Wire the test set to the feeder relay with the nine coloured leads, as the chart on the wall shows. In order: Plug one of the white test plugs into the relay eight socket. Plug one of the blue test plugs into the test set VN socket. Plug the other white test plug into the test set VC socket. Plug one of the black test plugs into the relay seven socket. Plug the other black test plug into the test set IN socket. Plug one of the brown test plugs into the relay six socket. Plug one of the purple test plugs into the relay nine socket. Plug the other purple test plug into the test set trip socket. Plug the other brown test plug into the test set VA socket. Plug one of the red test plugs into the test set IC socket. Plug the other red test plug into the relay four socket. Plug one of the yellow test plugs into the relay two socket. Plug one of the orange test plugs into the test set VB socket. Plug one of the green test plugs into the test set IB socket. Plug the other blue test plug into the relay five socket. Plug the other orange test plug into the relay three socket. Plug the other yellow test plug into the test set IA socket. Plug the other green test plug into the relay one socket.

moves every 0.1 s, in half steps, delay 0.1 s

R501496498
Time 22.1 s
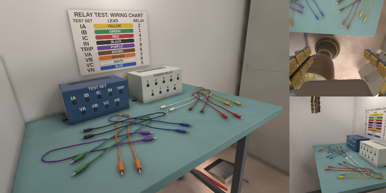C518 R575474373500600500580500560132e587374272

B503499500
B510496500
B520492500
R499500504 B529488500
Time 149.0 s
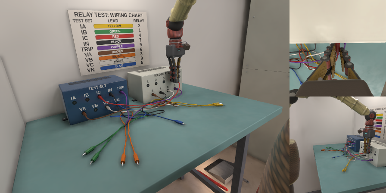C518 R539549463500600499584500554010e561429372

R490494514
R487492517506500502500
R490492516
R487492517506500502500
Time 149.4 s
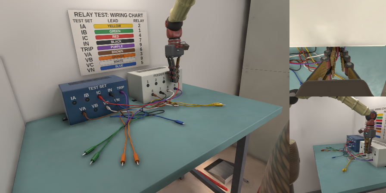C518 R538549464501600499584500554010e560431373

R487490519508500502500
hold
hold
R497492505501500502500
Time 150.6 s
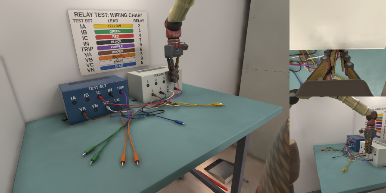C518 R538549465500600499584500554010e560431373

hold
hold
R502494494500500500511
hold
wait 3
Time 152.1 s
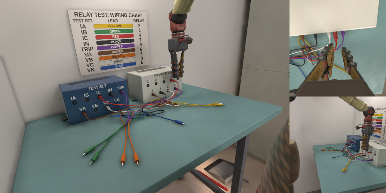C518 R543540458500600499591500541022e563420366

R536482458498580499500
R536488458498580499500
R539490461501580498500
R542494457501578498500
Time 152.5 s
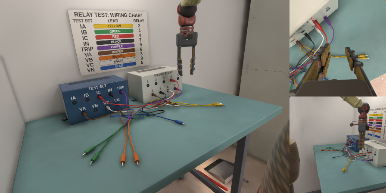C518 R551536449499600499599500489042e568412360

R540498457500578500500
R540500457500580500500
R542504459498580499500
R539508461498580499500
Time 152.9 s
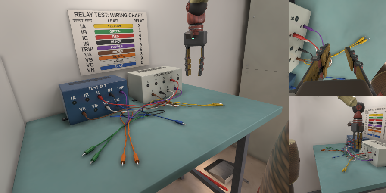C518 R559536442500600500579501438042e572407354

R539510462500578500500
R539514461501578498500
R539518461501578498500
R539524462500578500500
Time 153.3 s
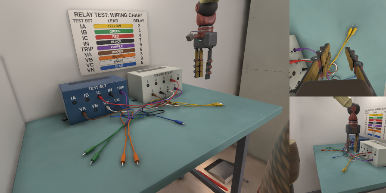C518 R567539434500600500535500406042e575404350

R535532468500566500500
R530536473500548500500
R519530482501528498500
R509520488
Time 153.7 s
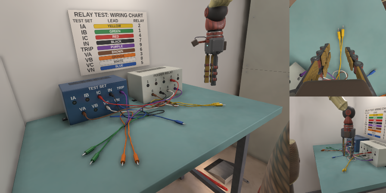C518 R574545428500600500490500400042e578404350

R502508494500502500500
hold
hold
hold
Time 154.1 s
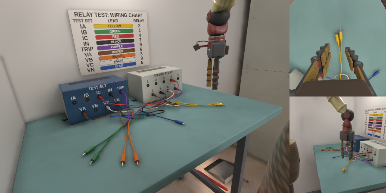C518 R575549427500600500485500401042e579405350

R498502501
R497512505
R498530508500498500500
R498546508
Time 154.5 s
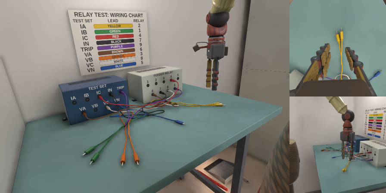C518 R575551428500600500485500401042e579406352

R498564508500498500500
R498574506
R499560502
R500536500502498499500
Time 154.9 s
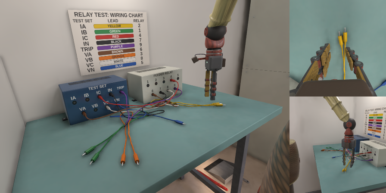C518 R575564430500600499487499401042e578414359

R501514498
R502510494
R507504496
R514500493
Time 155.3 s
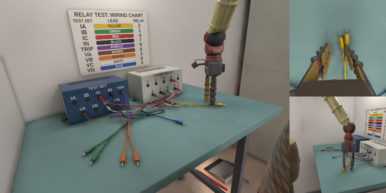C518 R575568430500600500487500401042e578418361

R523498491
R530498487
R536498487
R539498485
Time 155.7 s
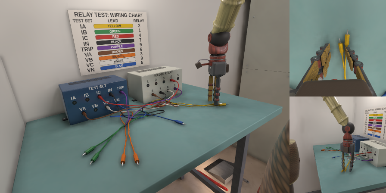C518 R579569428500600500487500401042e580418361

R538498487500500500500
R538500487
R534502488
R527500491
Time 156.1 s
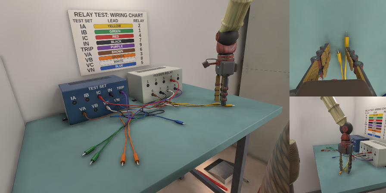C518 R587568426500600500487500401042e584417360

R517490492
R506480493501500498494
R504470485
R507470473
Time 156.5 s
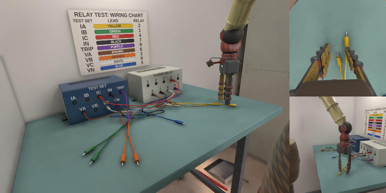C518 R590566425500600500487500401042e586415358

R511476466
R513484466
R507492479
R503496490
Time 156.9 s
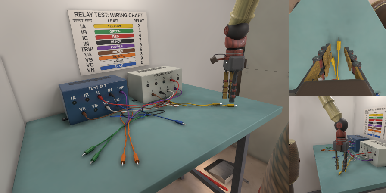C518 R592563419501600500487500401036e587411354

hold
hold
hold
R491514496501506502487
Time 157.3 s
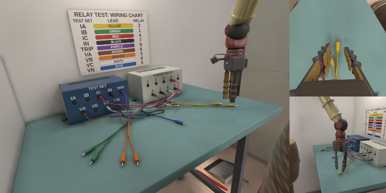C518 R592563419501600500487500401036e587410353

R485530496501514502500
R486536496
R494526500
R499516498
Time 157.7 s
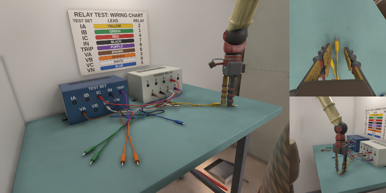C518 R590568419500600500481500402032e587413356

R500510494
hold
R500506494
hold
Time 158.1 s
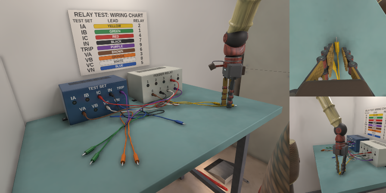C518 R590570419499600501481501402022e587415357

R499502498500500500477
hold
hold
R499500498500500500500
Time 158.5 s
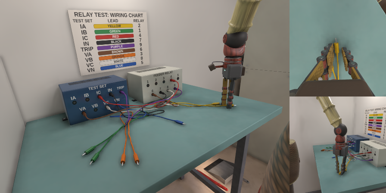C518 R590571419500600500481500402023e587415357

hold
hold
hold
R501498496
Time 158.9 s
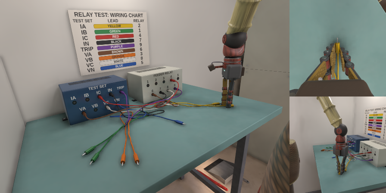C518 R590571419500600500481500402011e586415357

hold
hold
hold
hold
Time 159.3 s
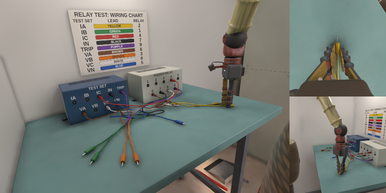C518 R590571419500600500481500402011e587415357

R501498496500500500510
R501498496500500500507
hold
hold
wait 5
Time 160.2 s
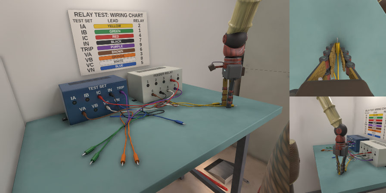C518 R590571419500600500481500402017e587415357

hold
hold
hold
hold
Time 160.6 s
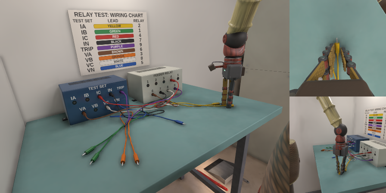C518 R590571419500600500481500402017e587415357

R496498499500502500500
R494498500
R494500500
hold
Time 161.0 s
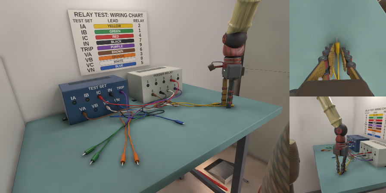C518 R589571419500600500480500402018e586415357

hold
R497500497500500500491
R497500497500500500491
R499500498500500500491
hold
R499500498
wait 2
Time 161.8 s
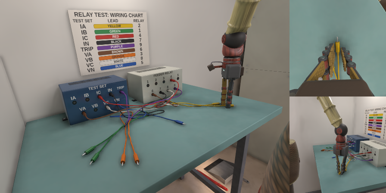C518 R589571419500600500480500402018e586415357

hold
R499500498500500500486
hold
hold
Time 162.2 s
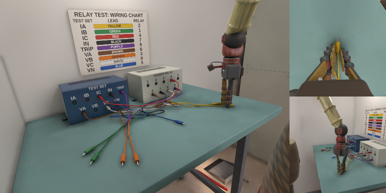C518 R589571419500600500480500402011e586415357

hold
hold
hold
hold
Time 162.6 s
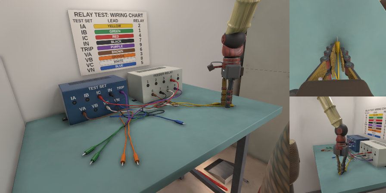C518 R589571419500600500480500402011e586416357

hold
R495476497
R486450498500494500500
R464420503502470501500
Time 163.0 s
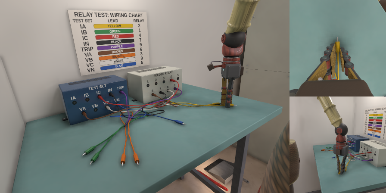C518 R588569419500600500480500402010e586415357

R441412503499446502500
R429420504499430502500
R426436506499422502500
R426450508499418502500
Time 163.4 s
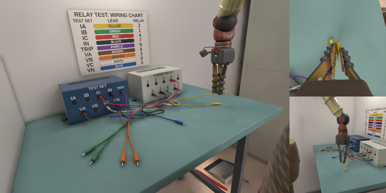C518 R577553421500600501517501401010e581406350

R425456512499416502500
R422458513499418502500
R420462512499418502500
R418468514500418500500
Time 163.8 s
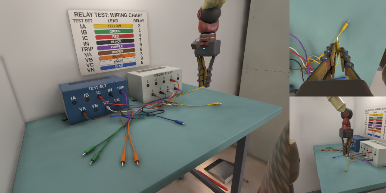C518 R562545424499600500568500427010e574403347

R419472516500416500500
R418478520500418500500
R419482525499418502500
R418488528499418502500
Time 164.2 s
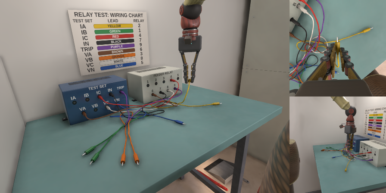C518 R545540428500600499597500475010e566404348

R419494533499418502500
R419504541500418500500
R422514546500422500500
R429526552500442500500
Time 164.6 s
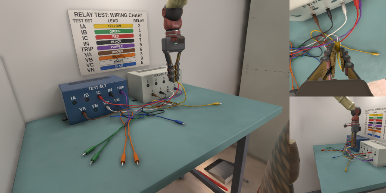C518 R529541436501600498595500531010e558409354

R439532552501464502500
R460528541501484502500
R477518527
R491506512
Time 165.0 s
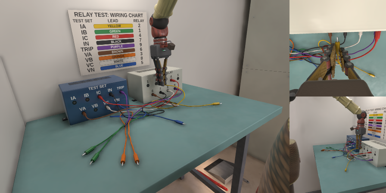C518 R519547446501600497585500552010e551421362

hold
hold
hold
hold
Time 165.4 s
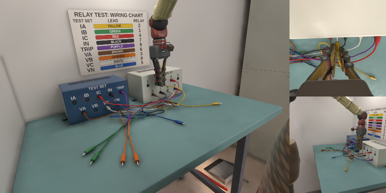C518 R518548447501600498585500552010e550422363

R499498502501498498500
R498498506501496498500
R496498507
R494496509
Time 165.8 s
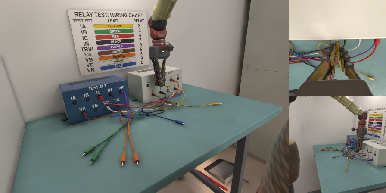C518 R518548448502600498584500554010e550423364

R494496509
R494496509
R493494511503500503500
R490492514
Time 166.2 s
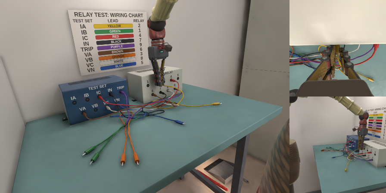C518 R516548450502600497584500554010e549425365

R490492516
R490490516506500502500
R489490518
R487490517507500504500
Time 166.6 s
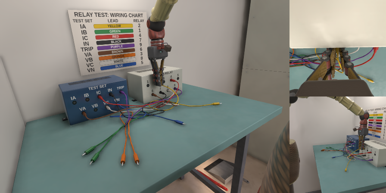C518 R516549451502600498584500554010e548427366

R489488518
R493490513
R497490503502500501500
R501492496500500500500
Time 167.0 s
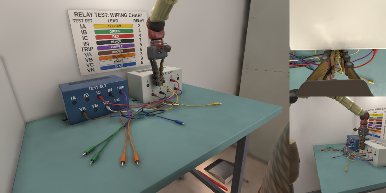C518 R515549452501600499584500554010e548427367

R504494493498500499500
R504494491498500499500
hold
hold
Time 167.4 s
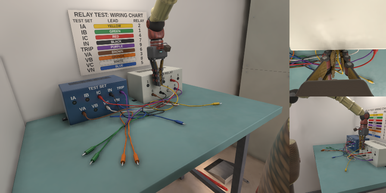C518 R515549452501600498584500554010e548427366

hold
R502494494500500500500
hold
hold
hold
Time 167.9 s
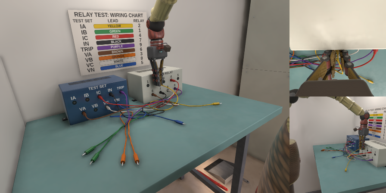C518 R515549452501600498584500554010e549426366

R502494494500500500512
hold
hold
hold
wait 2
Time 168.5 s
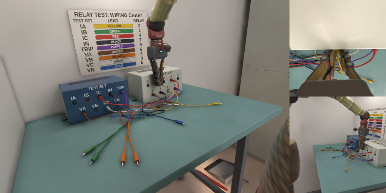C518 R515548452501600498584500554015e549426366

hold
hold
R502492494
R504476486
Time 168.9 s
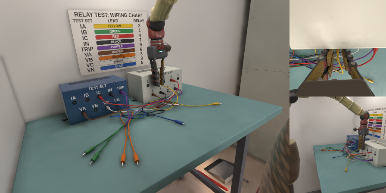C518 R515548451501600498584500554022e549427366

R503460466500496500519
R496452435500488500500
R489456408500472500500
R482472394500450500500
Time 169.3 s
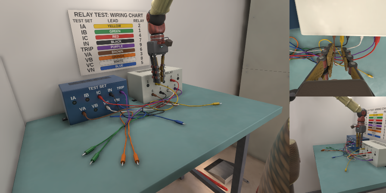C518 R515542443501600498581500558022e549419361

R478490395500434500500
R478502401499426498500
R478506410498422499500
R477508413498422499500
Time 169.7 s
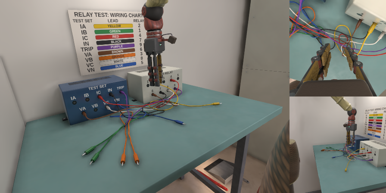C518 R511540423503600500548499588042e548408348

R479510412499422502500
R479510412499422502500
R479512412498422501500
R479512414498422499500
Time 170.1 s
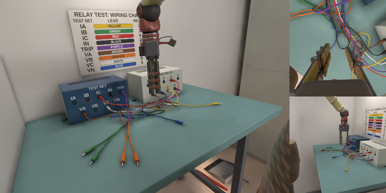C518 R506542406502600501495499600041e547403339

R478516416498422499500
R478516416499422502500
R478518416498422501500
R479518414498422501500
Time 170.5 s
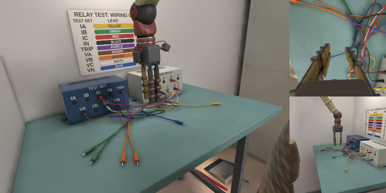C518 R501546389501600501444500583041e544400331

R478520416498422501500
R480522416498422501500
R478520418498422501500
R478522416498422501500
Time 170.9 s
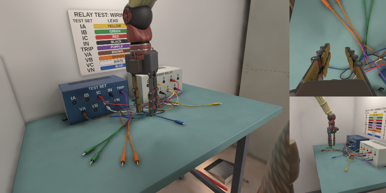C518 R496551373501600501409500542041e541399324

R479524414498424501500
R476528409499426502500
R477532405498438499500
R478530416498460499500
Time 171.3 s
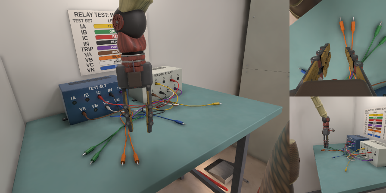C518 R490557355500600501400500491041e537399318

R483524438498480501500
R493514465
R499504487499498502500
hold
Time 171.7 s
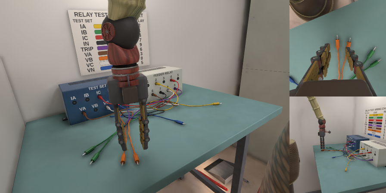C518 R487561344500600500403500477041e532401313

hold
hold
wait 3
R506496502
hold
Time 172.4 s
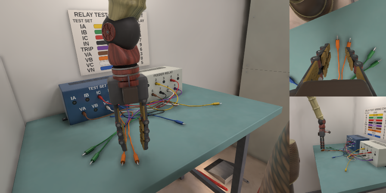C518 R487561344500600500403500477041e532401313

hold
R502498501
hold
R502498501500500500481
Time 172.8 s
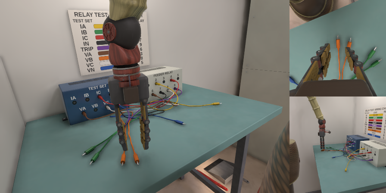C518 R487561344500600500403500477041e532401313

R502514501
R499536502
R501544502
R499532502499500502500
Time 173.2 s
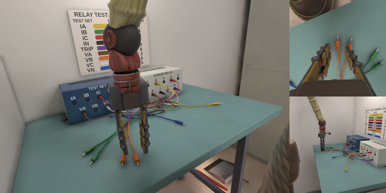C518 R487566345500600500403501477036e530404315

R502518499
R502510499
R504504499
R502502501
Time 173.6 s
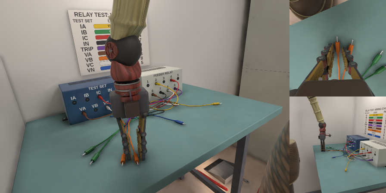C518 R487570345500600500403500477022e527407317

R502502501500500500478
hold
hold
hold
